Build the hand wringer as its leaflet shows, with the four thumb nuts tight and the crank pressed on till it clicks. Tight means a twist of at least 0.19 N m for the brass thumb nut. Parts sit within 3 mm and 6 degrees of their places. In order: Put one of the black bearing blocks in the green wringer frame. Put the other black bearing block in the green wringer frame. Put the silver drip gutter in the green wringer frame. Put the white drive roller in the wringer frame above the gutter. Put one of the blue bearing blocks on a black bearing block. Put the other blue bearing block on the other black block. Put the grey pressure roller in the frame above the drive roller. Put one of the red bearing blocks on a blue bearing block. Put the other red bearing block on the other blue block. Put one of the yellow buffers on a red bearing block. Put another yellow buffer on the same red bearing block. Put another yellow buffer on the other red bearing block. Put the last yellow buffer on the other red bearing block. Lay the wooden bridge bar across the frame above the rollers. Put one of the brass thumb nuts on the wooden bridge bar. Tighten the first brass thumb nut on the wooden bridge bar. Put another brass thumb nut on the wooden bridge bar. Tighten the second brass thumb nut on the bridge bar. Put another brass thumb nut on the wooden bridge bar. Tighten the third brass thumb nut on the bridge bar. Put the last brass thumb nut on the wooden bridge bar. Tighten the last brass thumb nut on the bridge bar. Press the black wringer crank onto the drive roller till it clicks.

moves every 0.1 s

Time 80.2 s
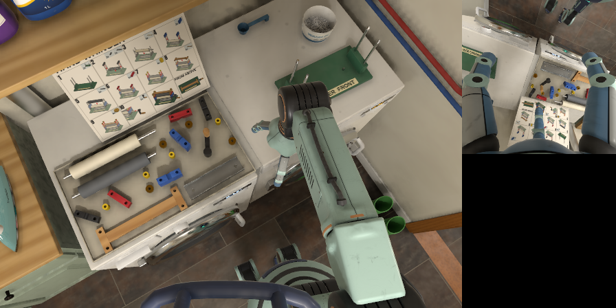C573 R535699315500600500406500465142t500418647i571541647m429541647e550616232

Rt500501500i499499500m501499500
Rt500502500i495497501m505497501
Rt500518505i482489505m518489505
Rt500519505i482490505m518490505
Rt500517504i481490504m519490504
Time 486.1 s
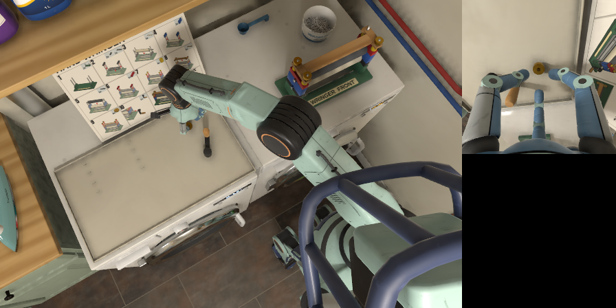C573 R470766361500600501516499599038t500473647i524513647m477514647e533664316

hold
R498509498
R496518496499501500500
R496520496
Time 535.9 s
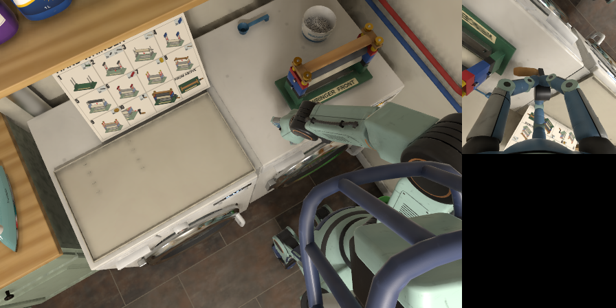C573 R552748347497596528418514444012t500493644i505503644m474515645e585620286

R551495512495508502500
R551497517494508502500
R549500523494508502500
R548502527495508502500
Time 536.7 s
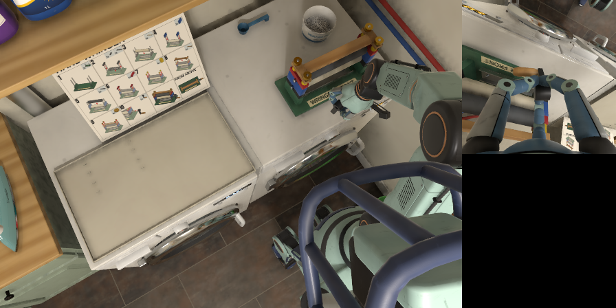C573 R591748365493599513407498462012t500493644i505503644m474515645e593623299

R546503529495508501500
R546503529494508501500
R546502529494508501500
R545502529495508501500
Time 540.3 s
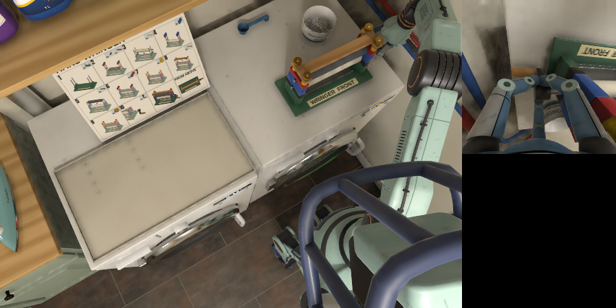C573 R631762425483599499402483490012t500493644i505503644m474515645e617669348

hold
R498500499
R495499498
R494499497
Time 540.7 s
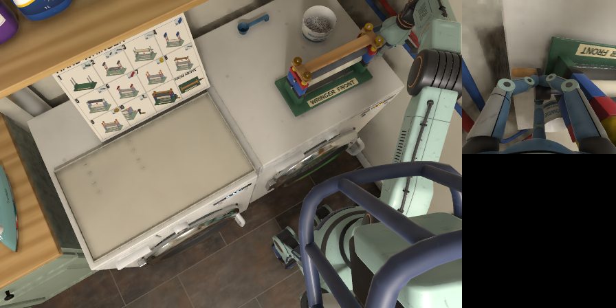C573 R630762424483599499402483490012t500493644i505503644m474515646e616669348

R494499497
R494499497
R494499497
Rt500510495
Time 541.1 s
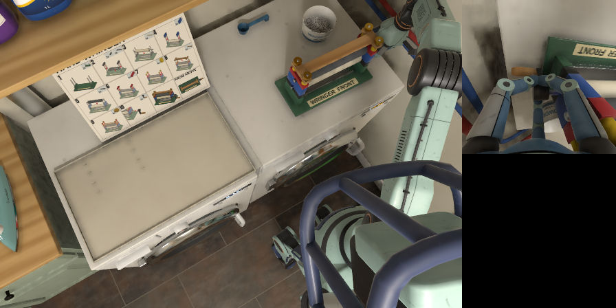C573 R628762423483599499402483490011t500493644i504500643m473512645e615667347

Rm515495495
Ri490496494m516497495
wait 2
R500499500
R502499501
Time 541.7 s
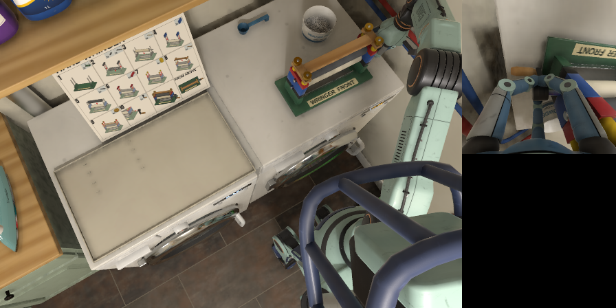C573 R628762423483599499402483490010t500493645i504500643m473513645e615667347

R504499502
R505499503
R507499504m515494494
R507499503
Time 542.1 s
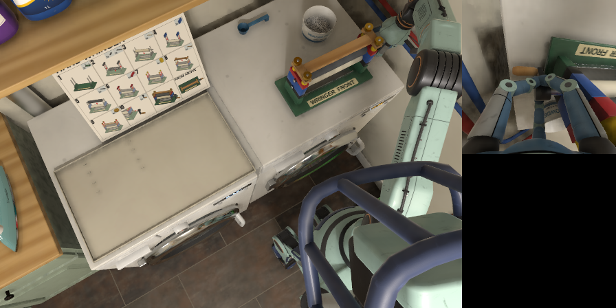C573 R630762424483599499402483490009t500496643i505501644m475515646e616669348

R505499502
Rm512491495
hold
hold
R500498500
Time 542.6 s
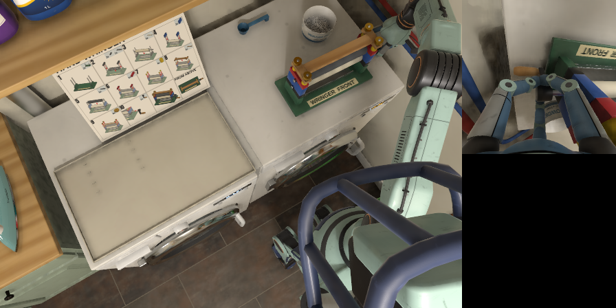C573 R630762425483599498402483490011t500496644i506503645m475517646e617669348

R498498499
R498498499i487493491
R498499499m513492494
R498499499
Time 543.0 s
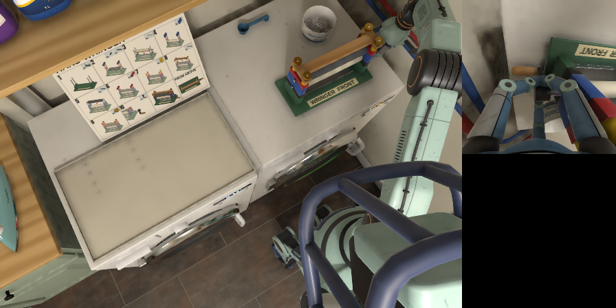C573 R629762424483599499402483490009t500495644i505501644m475514645e616668347

hold
Ri489495493
Rm513494495
hold
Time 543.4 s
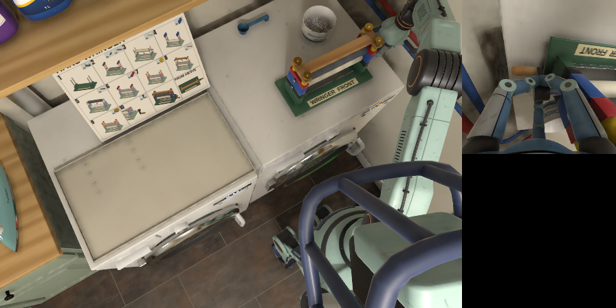C573 R629762424483599499402483490009t500495644i505501644m475513645e616668347

Rt500491503i505505503m494503501
Rm495503501
Rt500491503m495504500
Rt500495501i504506501m496503499
